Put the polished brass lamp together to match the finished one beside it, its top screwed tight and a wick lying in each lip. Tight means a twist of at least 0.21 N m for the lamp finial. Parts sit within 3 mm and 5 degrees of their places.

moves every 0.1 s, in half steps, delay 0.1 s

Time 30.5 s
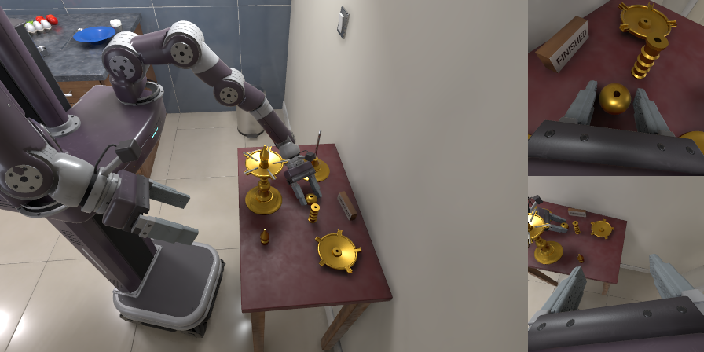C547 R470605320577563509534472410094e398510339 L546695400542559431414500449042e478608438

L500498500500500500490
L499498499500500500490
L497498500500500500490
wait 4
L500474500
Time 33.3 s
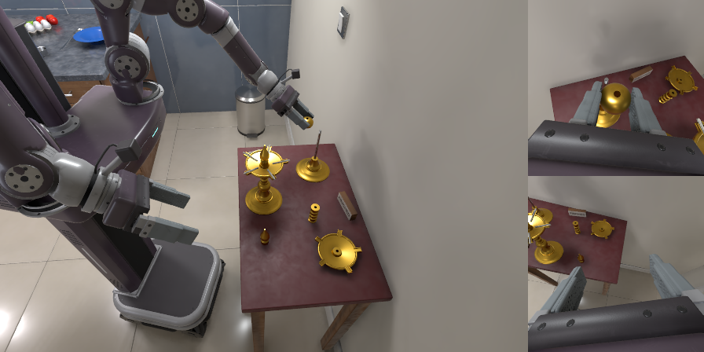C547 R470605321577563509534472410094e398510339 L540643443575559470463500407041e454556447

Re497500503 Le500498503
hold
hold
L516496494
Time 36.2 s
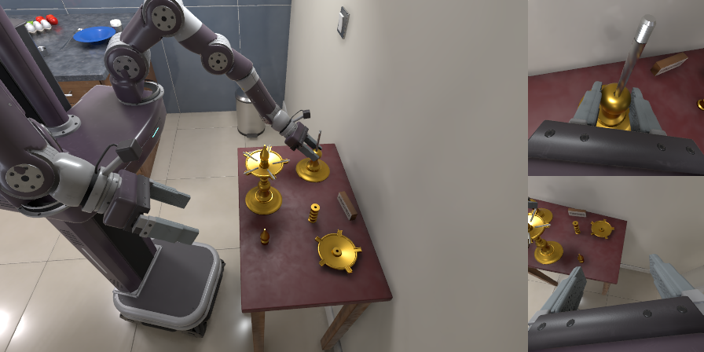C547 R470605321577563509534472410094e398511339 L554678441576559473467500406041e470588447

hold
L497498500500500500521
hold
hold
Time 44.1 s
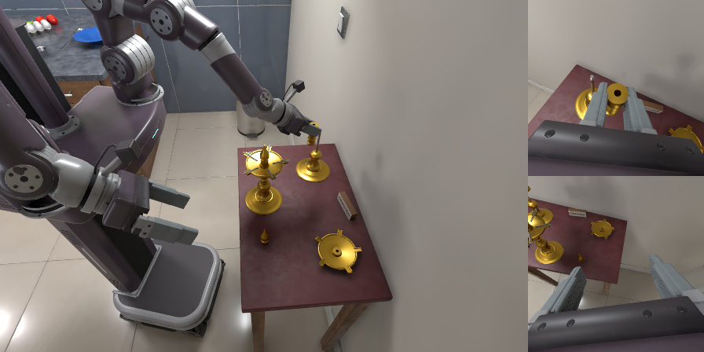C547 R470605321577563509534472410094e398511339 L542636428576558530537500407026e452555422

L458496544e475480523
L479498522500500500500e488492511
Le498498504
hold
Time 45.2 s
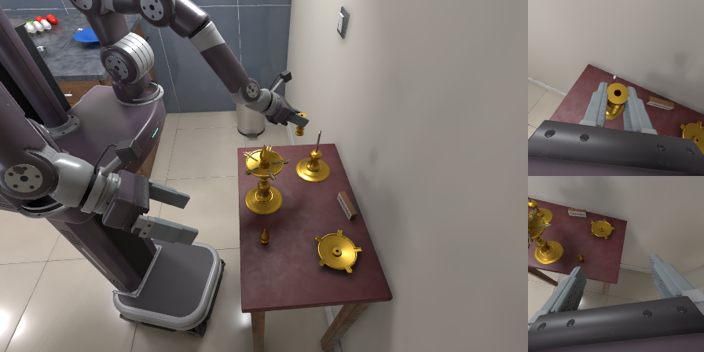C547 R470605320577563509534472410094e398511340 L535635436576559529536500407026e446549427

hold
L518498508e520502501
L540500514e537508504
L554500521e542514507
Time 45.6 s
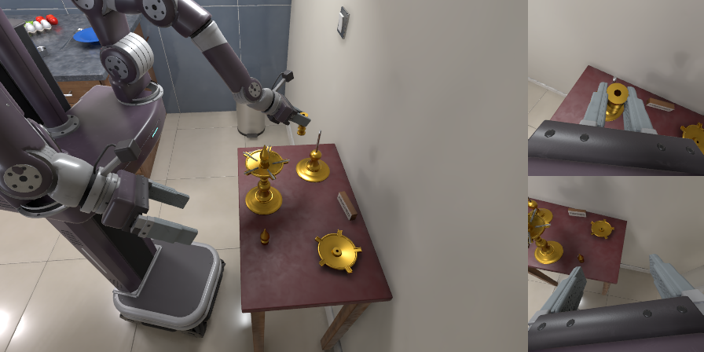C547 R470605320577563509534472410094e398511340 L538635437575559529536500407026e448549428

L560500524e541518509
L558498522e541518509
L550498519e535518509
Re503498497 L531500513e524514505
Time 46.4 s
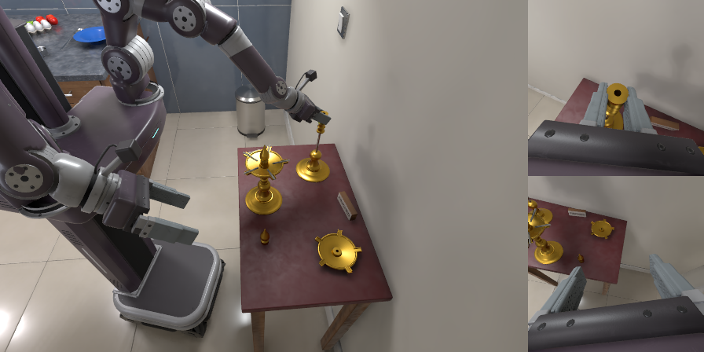C547 R470605320577563509534472410094e397511340 L554638443576559529536500407026e460556430

hold
hold
hold
L497518500
L497544500
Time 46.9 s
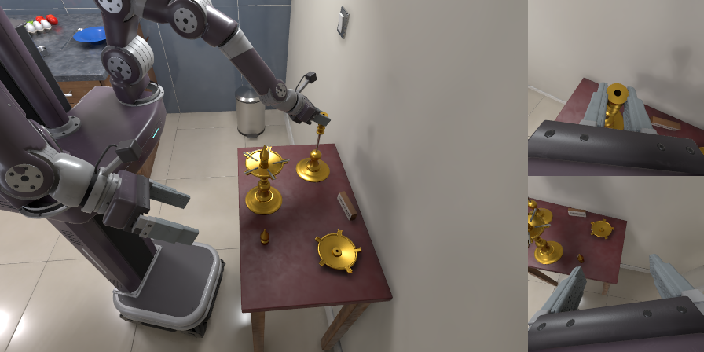C547 R470605320577563509534472410094e397511340 L554639443576559529536500407026e461556430

L499564501
L499572499
L499570499
L497558500
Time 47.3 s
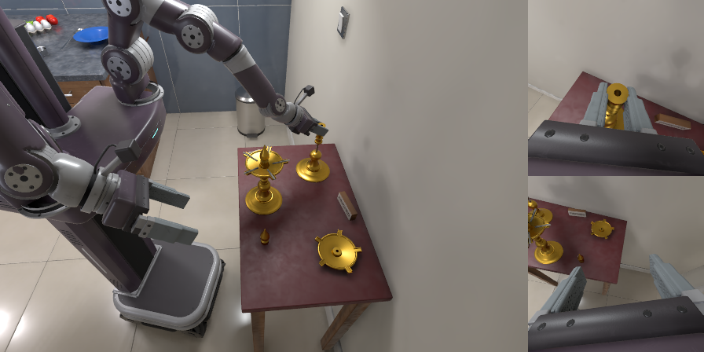C547 R470605320577563509534472410094e397511340 L554652443575559529536500407026e464567429

L497538500
L497520500
L497508500
hold
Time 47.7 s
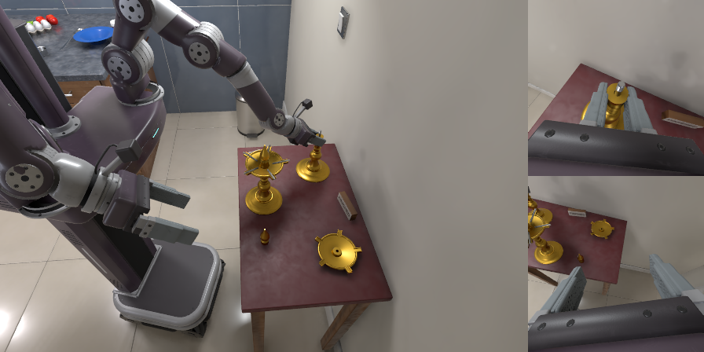C547 R470605320577563509534472410094e397511340 L554662443576559529536500407026e466575429

hold
hold
L497498500500500500522
hold
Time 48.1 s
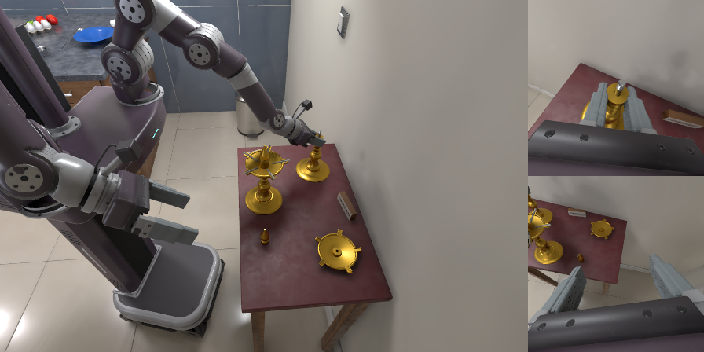C547 R470605320577563509534472410094e397511340 L554662443576558529536500407029e466575429

hold
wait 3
L487488495
L472478490
Re499500501 L454464485e475452493
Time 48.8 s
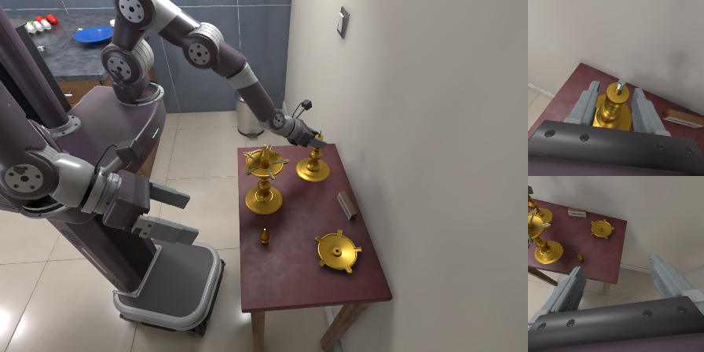C547 R470605320577563509534472410094e397511340 L553661442576559529536500407048e465574429

Re497500503 L441454483e472436490
Re504496496 L435452489
Re504496496 L438456494e469438496
Re500498500 L452464498e480448496
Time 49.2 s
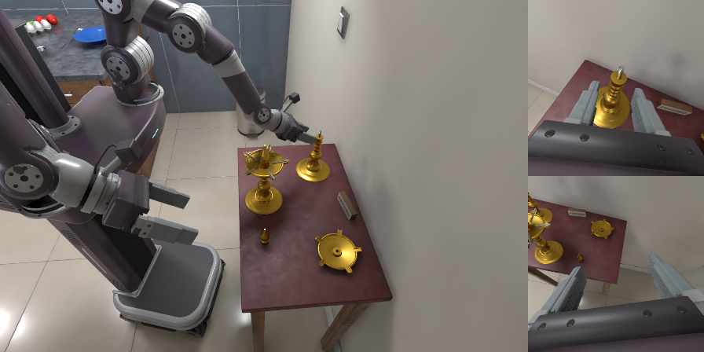C547 R470605320577563509534472410094e398511340 L542653439576558529536500407048e458562427

L470478500
L484490501
hold
hold
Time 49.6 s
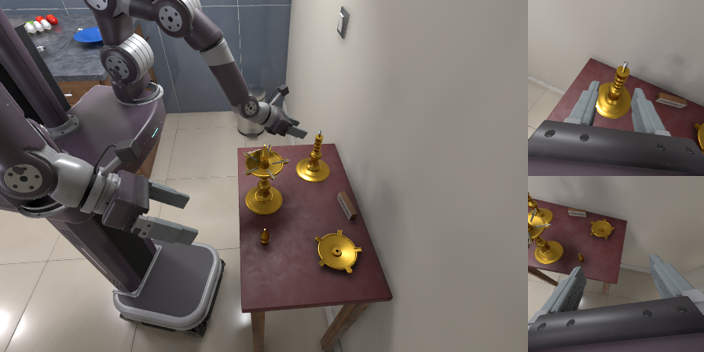C547 R470605320577563509534472410094e398511340 L535647439576558529536500407048e454555427

L500498500
hold
B507496500
B518489500
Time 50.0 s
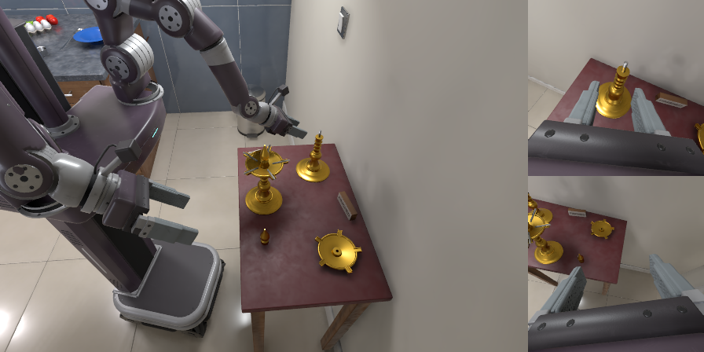C547 R470605320577563509534472410094e398511340 L535647439576558529536500407048e454555427

B530481500
B540475500
B547470500
B550469499
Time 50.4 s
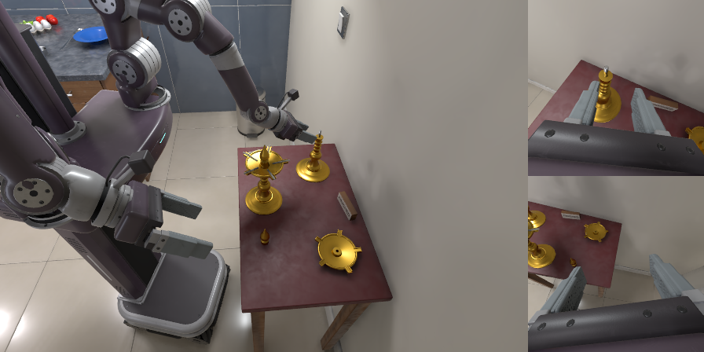C547 R479605312577563509534472410094e408511330 L544647430576558529536500407048e465555418

B549469499
B546472500
B538477500
B527483500
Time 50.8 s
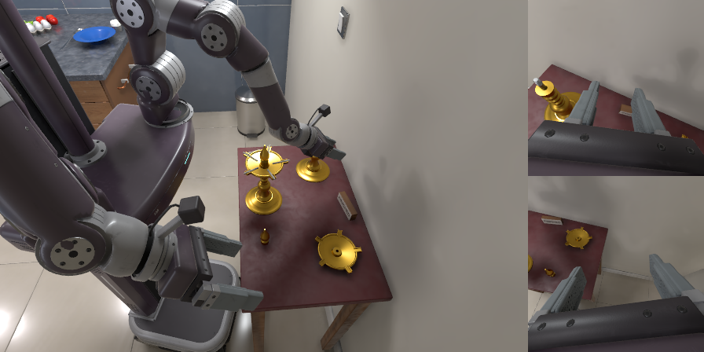C547 R499606294577563509534472410094e426511313 L563647412576559529536500407048e483555401

B515490500
hold
hold
hold
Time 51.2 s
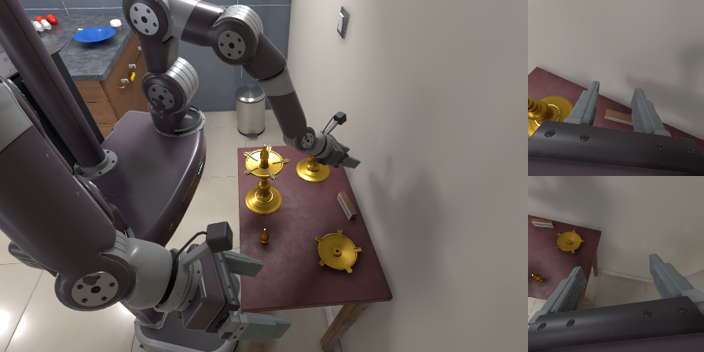C547 R505606287577563509534472410094e432511308 L570647405576558529536500407048e489554395

hold
hold
hold
hold
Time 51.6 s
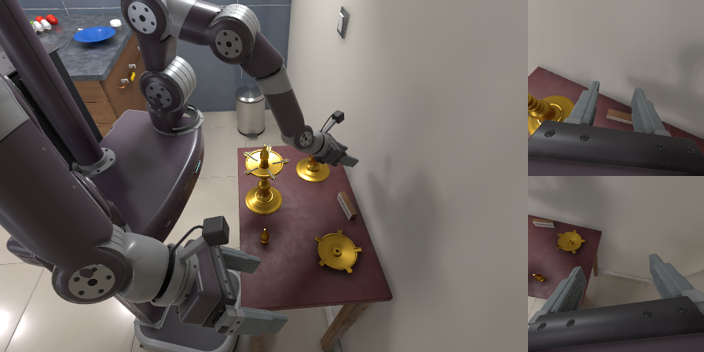C547 R505605288577563509534472410094e432511307 L569647406576559529536500407048e489555395

hold
L494510484500498500525
L490522463499494501500
L488536440499490501500
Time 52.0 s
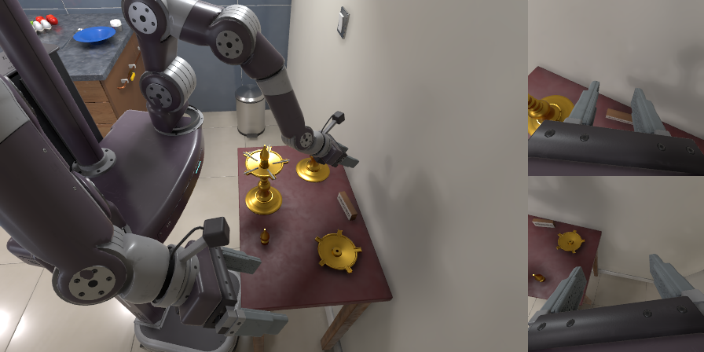C547 R504605288577563509534472410094e432511307 L569648405575559529536500407056e490555394

L486546426500488503500
L484552417498488504500
L481552414497488503500
L482552416497488503500
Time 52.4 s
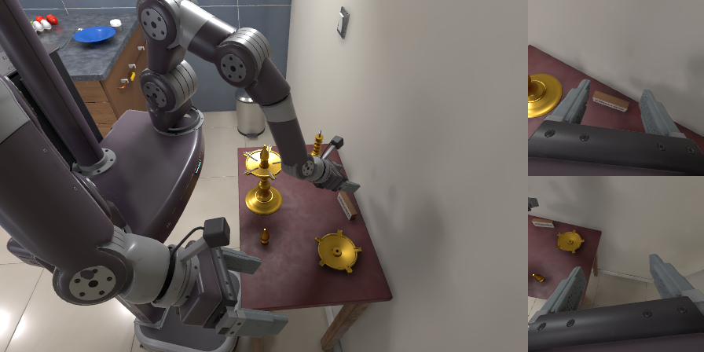C547 R505605288577563509533472410094e432511307 L567658390571560536544500410073e494562382

L481552417497488503500
L481552417497488503500
L482552416496488504500
L484550417496488504500
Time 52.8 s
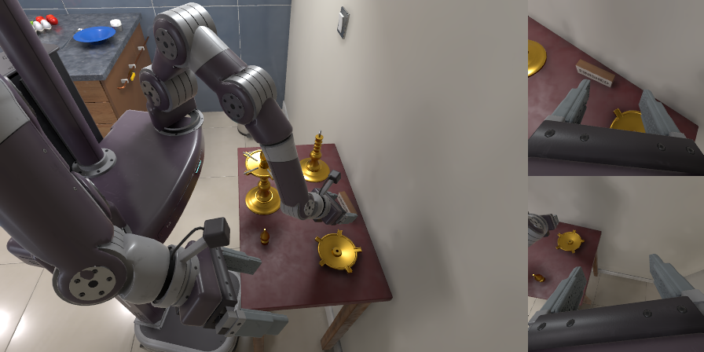C547 R505605288577563509533472410094e432511307 L563669372567562542553500415073e496574367

L485546424497488503500
L487536441497492503500
L489524461497496503500
L494510481497498500500
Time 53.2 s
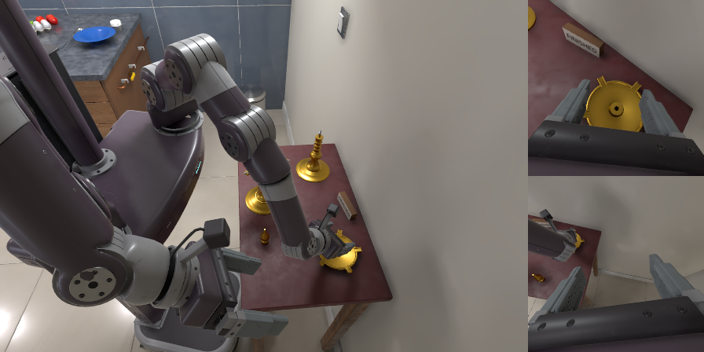C547 R505605288577563509533472410094e432511307 L560679356561564547561501421073e495586355

hold
hold
hold
hold
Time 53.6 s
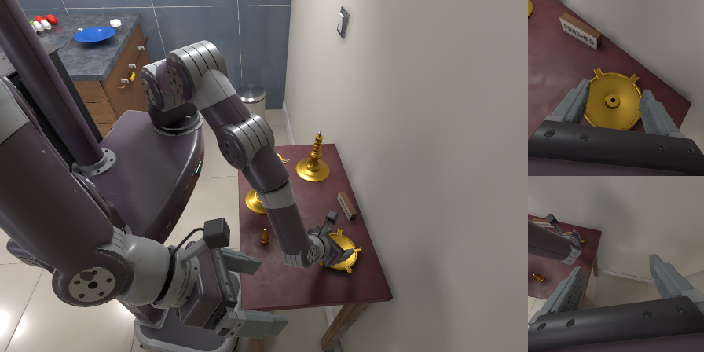C547 R505605288577563509534472410094e432511307 L559681353560564547562500421073e495588354

hold
L500498503
L501498504
hold
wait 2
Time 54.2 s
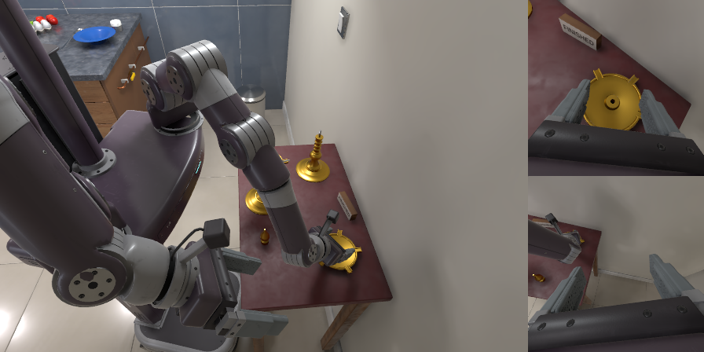C547 R505605288577563509534472410094e432511307 L560681354561564547561500421073e495588354

L501516504
L505532506
L510538507
L507536507500500500500
L505532506
